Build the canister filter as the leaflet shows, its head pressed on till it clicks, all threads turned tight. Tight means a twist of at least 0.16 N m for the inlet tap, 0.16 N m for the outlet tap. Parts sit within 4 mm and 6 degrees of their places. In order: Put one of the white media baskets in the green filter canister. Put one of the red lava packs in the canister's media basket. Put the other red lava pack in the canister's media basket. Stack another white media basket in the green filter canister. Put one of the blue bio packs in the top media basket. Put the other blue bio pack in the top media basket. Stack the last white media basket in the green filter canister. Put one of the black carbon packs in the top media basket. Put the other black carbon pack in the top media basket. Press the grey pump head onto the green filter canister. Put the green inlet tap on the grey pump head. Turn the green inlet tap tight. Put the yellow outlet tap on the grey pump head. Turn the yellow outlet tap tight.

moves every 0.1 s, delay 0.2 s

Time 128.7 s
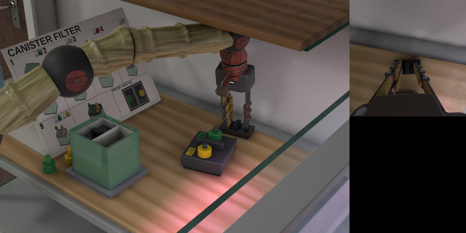C530 R543696578511597522589500454036e442627512

hold
hold
hold
hold
hold
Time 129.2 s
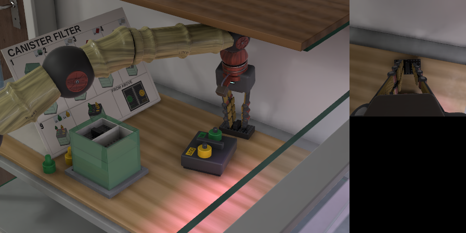C530 R543696578511597522589500454019e442628512

hold
hold
hold
hold
hold
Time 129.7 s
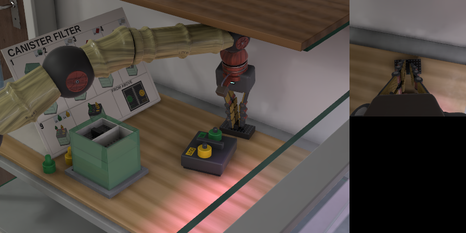C530 R543696578511597522589500454011e442628512

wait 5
R498498499
hold
hold
R498492499503502500500
R498486499506503500500
R497485498511506500500
R495490498515508501500
R492494496519512502500
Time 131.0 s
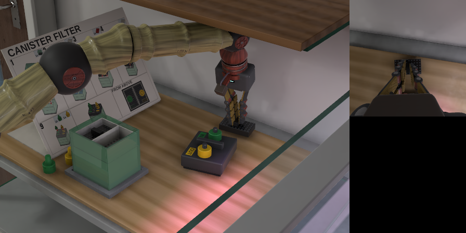C530 R543693578512595529587504451011e440623509

R488493494521514503500
R479486490520518504500
R471480485518520506500
R462473481513521507500
R458471478507520508500
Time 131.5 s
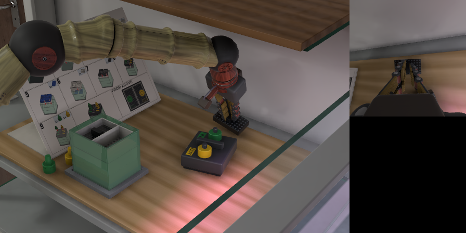C530 R535688574520582554570527434011e427604496

R457469478502519508500
R458470477499518508500
R460472477497517508500
R461473476496517508500
R462476476494517509500
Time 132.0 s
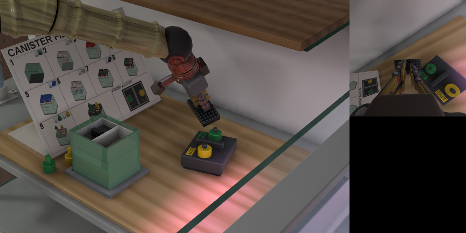C530 R514674563528581551541538417011e403586486

R463478475493518509500
R465481474492519510500
R466483474492520510500
R467486473491520510500
R467488472490521509500
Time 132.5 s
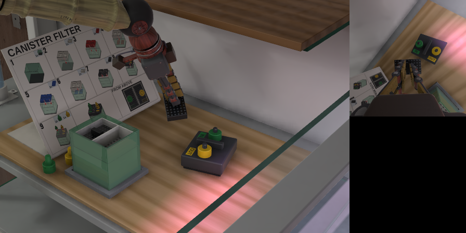C530 R496664551529590533506533406011e385578480

R466490471489522509500
R466492470489523508500
R465493470489524507500
R465495469488524505500
R465497470488523503500
